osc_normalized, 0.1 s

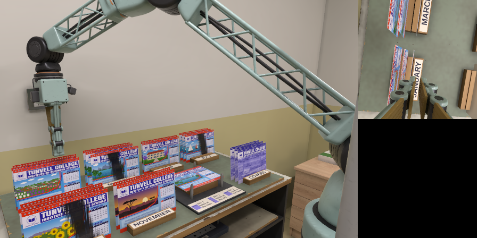R 790 512 208, -13 -1 -99, -99 0 13, 8. Camera -147 731 498, 76 -62 -20, -63 -78 2

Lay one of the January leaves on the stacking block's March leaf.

[0.021, 0.093, -0.008, 0.001, -0.008, 0.000, 0.90]
